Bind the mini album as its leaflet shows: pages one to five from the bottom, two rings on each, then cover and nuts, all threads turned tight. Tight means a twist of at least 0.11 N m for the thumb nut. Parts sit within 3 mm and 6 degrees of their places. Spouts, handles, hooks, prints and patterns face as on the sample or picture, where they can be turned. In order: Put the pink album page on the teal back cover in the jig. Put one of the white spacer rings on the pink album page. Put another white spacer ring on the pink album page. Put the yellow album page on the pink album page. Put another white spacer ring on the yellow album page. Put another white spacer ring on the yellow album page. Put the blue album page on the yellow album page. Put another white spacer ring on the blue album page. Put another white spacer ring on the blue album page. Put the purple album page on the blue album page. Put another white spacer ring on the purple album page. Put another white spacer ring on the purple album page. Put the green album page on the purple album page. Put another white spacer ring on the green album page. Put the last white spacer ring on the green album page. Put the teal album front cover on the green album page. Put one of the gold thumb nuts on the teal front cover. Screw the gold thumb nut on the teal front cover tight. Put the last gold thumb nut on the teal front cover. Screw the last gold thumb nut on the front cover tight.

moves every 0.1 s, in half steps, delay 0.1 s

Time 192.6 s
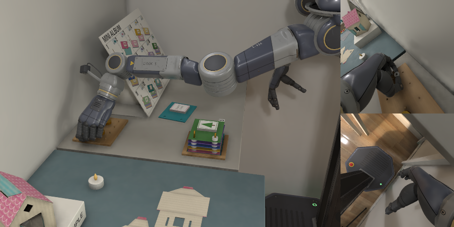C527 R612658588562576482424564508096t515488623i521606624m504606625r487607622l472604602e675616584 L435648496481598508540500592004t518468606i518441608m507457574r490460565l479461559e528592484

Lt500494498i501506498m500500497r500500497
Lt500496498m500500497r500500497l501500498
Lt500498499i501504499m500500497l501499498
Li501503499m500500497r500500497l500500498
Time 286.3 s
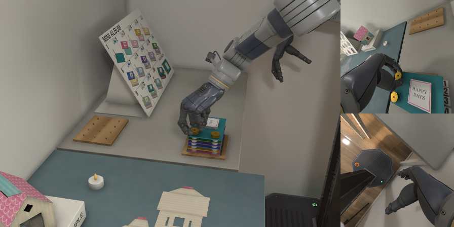C527 R612629588562576482424564508096t515488623i521606624m504606625r487607622l472604602e674587584 L513631481499600500598501520016t515470624i524440625m506438624r490457556l478458551e567533426

L504500498500606502500
L502500498500606500500
L500502498500606500500
L502500498500604500500e474484515
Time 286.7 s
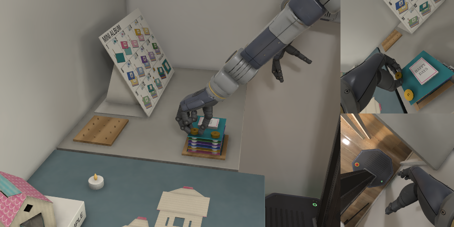C527 R612629588562576482424564509096t515488623i521606624m504606625r487607622l472604602e674587584 L513630481498600501583502444016t515470624i524440625m506438624r490457556l478458551e568520428

L502500498500604500500
L500500498502606500500e469536508
L498500498502606500500e476564501
L500502498500604500500e469568508
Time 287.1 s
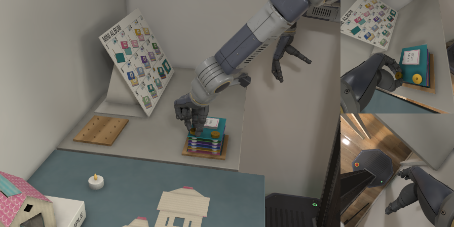C527 R612629588562576482424564508096t515488623i521606624m504606625r487607622l472604602e675587584 L514630481499600503518503402016t515470624i524440625m506438624r490457556l478458551e562527429

L500502498498604500500
L498502498498606500500e429534547
L498502500498606500500e434534551
L498502500498604500500
